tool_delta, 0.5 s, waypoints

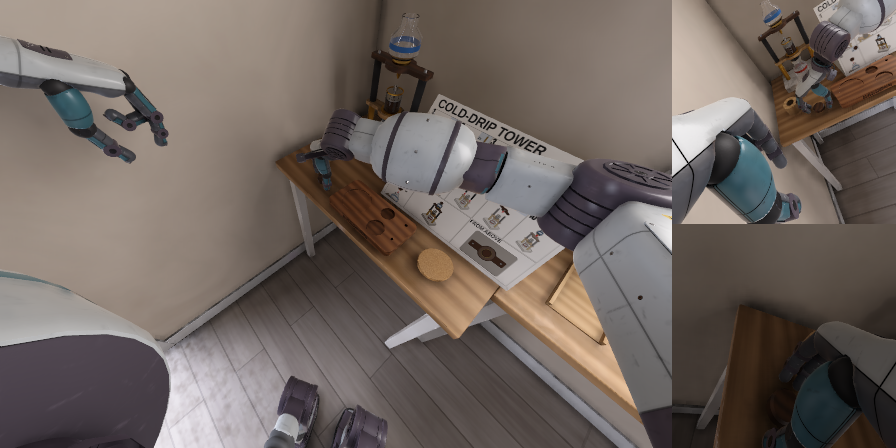R -42 525 534, -1 100 -1, -30 0 95, 63, tips 21 16 153, 30 100 155, 6 99 154. L -355 261 347, 0 100 0, -66 0 -75, 22, tips 21 -29 154, 22 -87 155, 9 -55 93. Base. Camera 554, 0 83 55, 100 0 0

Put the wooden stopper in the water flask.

R500500501500500500488t500507500i500495500m500495500 L500500500500500499499t501500500i501499500m500500500 B500500500
